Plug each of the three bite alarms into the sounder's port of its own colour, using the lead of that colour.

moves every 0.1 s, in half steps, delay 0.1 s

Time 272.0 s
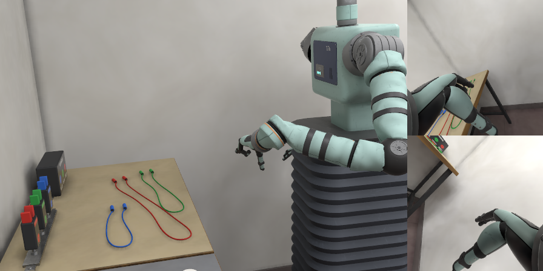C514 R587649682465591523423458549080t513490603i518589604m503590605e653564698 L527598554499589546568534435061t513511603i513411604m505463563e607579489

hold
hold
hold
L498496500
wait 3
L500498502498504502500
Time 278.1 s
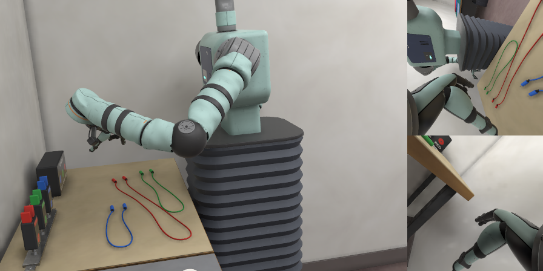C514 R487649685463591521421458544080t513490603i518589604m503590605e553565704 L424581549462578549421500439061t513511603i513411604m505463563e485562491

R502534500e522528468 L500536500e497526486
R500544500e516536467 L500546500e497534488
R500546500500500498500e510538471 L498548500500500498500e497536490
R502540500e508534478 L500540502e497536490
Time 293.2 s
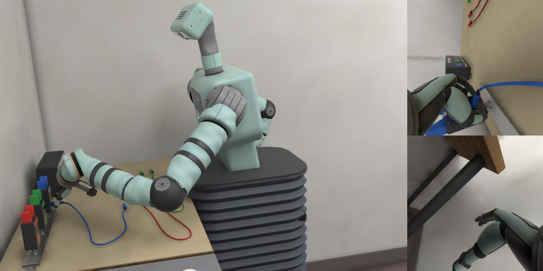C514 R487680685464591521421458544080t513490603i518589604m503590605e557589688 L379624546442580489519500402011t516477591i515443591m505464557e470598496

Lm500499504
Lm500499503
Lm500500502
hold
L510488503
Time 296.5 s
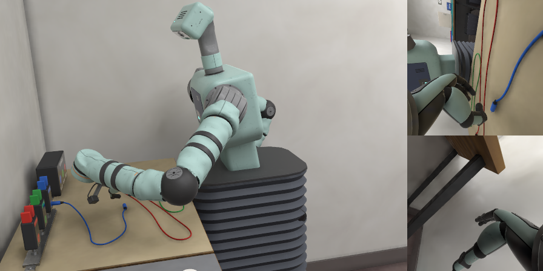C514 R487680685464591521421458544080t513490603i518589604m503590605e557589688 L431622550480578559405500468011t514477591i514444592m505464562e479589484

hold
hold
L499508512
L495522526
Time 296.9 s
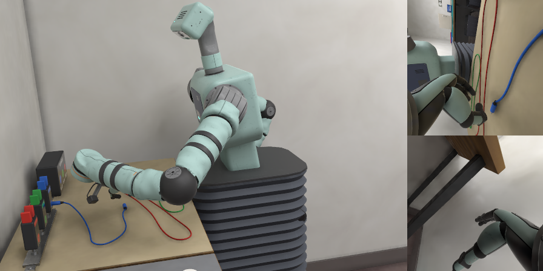C514 R487680685464591521421458544080t513490603i518589604m503590605e557589688 L431622550481579559405500469011t514477591i514444592m505464562e479588484

L492534533
L492540535
L494536527
L497528518499500502500t500497500i500503500
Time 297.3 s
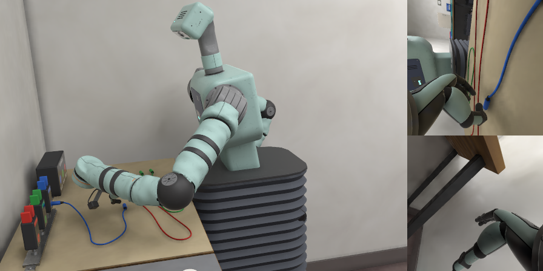C514 R487680685464591521421458544080t513490603i518589604m503590605e557589688 L430629556482578559405501470011t514477591i514444592m505464562e476594489

L499520510t500495500i500505500
L500516506
L501508504i500505500
Li501505500
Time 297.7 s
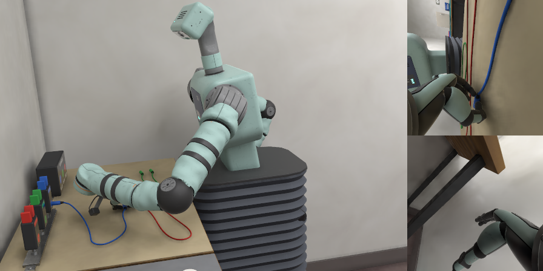C514 R487680685464591521421458544080t513490603i518589604m503590605e557589688 L429635559481578559405500470006t514474591i515447592m505464562e475598492

hold
Lt501498500i501505500
Lt500502500i500505500
Lt500499499i500502499
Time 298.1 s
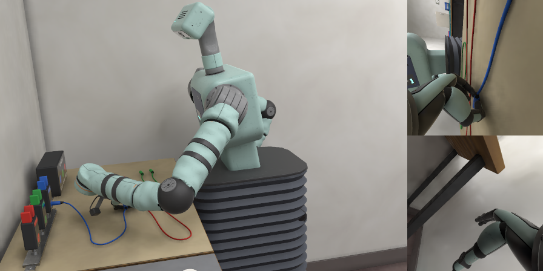C514 R487680685464591521421458544080t513490603i518589604m503590605e557589688 L429635559481578559405500470003t514472591i515450592m505464562e476598492

Lt501495497i501505497m500500498
Lt502490495i502508495m500500497
Li502509495
L501490498m500500497
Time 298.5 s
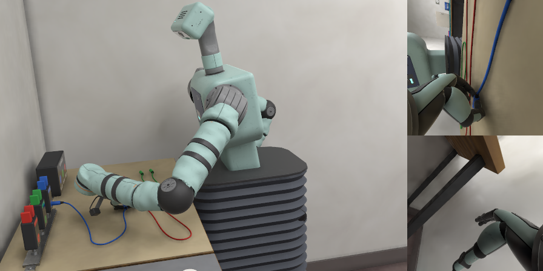C514 R487680685464591521421458544080t513490603i518589604m503590605e557589688 L429635560481578559405500470002t515471590i515451591m505464560e475598492

L500478500t501492496m500500497
L494468507500494500500t500493497i501508497
L485462514500488500500t500496498i500505498m500500497
L474460524500478500500t500497499i500504499
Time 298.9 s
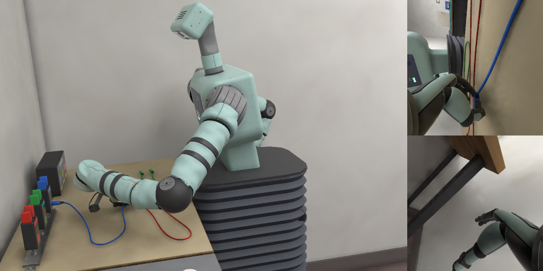C514 R487680685464591521421458544080t513490603i518589604m503590605e557589688 L428632560480579558405500468002t515471590i516451591m505464557e475597491

L466460532501470498500i500504498m500500498
L462460537499466498500t501495498i501505498m500500498
L460462538498464499500i501506497m500499498
L459466540500464500500t500493497i501507496
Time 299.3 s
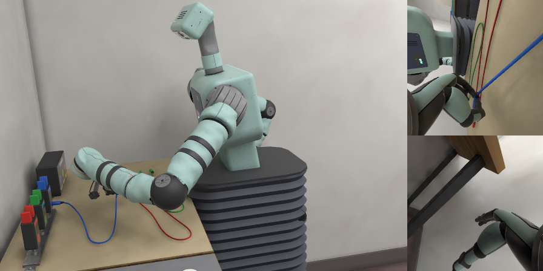C514 R487680685464591521421458544080t513490603i518589604m503590605e557589688 L419623567468580551416501446002t515472590i515452592m506463554e470595494

L459470540500464500500t500492496
L462476539500464500500t501491496i502508495
L460480538500464500500i502509495
L459482540500464500500t501490496i502510495e481510528
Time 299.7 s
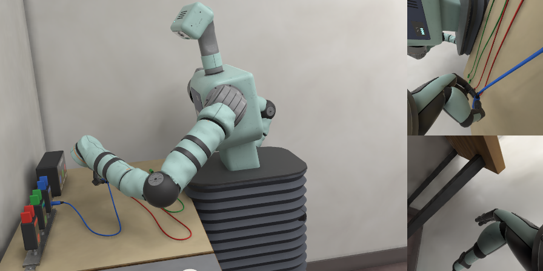C514 R487680685464591521421458544080t513490603i518589604m503590605e557589688 L410618574457580542431501427002t514472590i515452591m505463553e466596497

L459484540500462500500
L460486538500462500500
L460490538500464500500
L459490540498464499500
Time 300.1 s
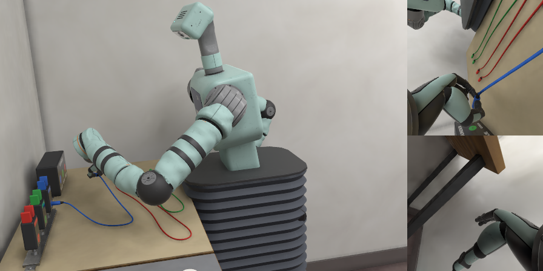C514 R487680685464591521421458544080t513490603i518589604m503590605e557589688 L400615583448581528454501411002t514471590i516452592m505463553e461597504

L459488540498464499500
L459488540500464500500
L457490540500462500500
L457490540498462499500
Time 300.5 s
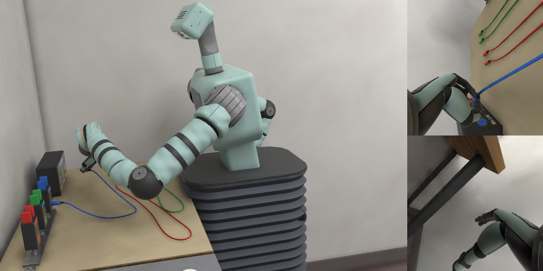C514 R487680685464591521421458544080t513490603i518589604m503590605e557589688 L390613591444582513480501402002t514471590i516452592m505463553e455596512

L458490538498464499500
L463490535498468501500
L468490532498470501500e480500553
L474492524500476500500
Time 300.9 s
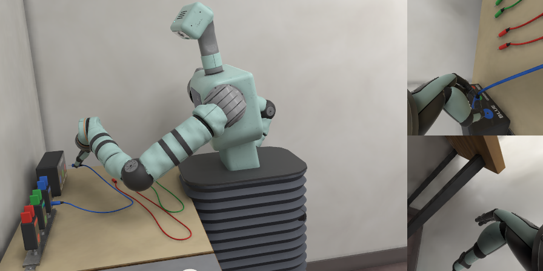C514 R487680685464591521421458544080t513490603i518589604m503590605e557589688 L381611599444583497507500400001t514471590i516452592m505463553e448594523

L483494516500484500500
L493496508499492502500
Lt502494497i501507496
Lt502496498i501505497
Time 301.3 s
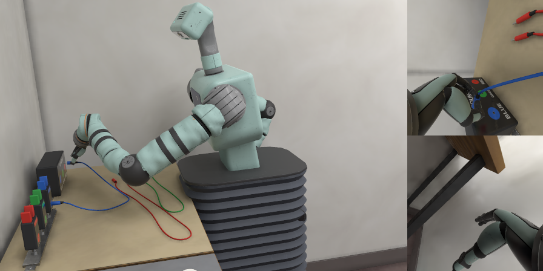C514 R487680685464591521421458544080t513490603i518589604m503590605e557589688 L376611603445583489519500402001t514471590i516452592m505463553e446594530

hold
Lt501496498
Li500505497
L501496498
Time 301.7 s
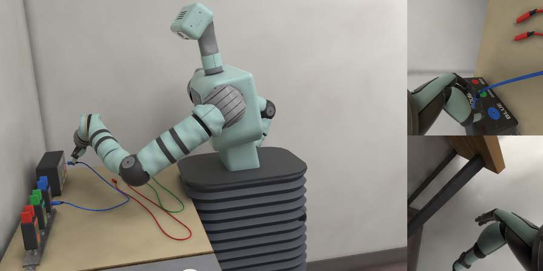C514 R487680685464591521421458544080t513490603i518589604m503590605e557589688 L376611603444582489520500402002t515472590i516452592m505463553e446594530

hold
hold
L502498499
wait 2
L501518496501502498500
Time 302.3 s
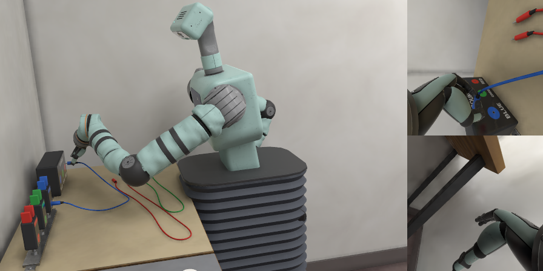C514 R487680685464591521421458544080t513490603i518589604m503590605e557589688 L376611603444582489520500402002t515472590i515452592m505463553e446594530

L500540494502504494500
L498550491502504494500
L497552491502504494500
L494536492
